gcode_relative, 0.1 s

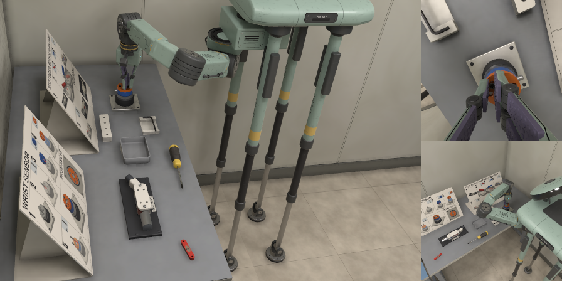R 563 -75 101, 0 0 -100, 92 -40 0, 7. Base. Camera 815 1570 1075, -28 -76 -59, -96 27 11

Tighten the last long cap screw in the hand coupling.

G91 G1 X0.6 Y0.1 Z0.0 A0.0 B0.0 C0.0 S7.0
